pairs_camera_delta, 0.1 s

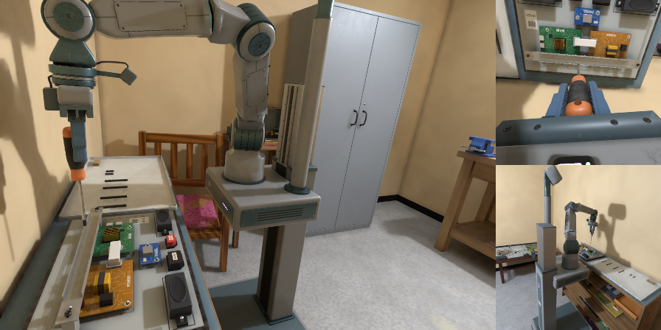R -313 -24 505, -11 95 30, 52 31 -80, 31. Base. Camera 417, 9 -95 -30

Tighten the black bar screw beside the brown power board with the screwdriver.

position x=+17 y=+13 z=-43 rotation rx=+2.1 ry=-22.3 rz=-7.0 grip=-9 | base forward=+0 left=+0 turn_left=+0.0
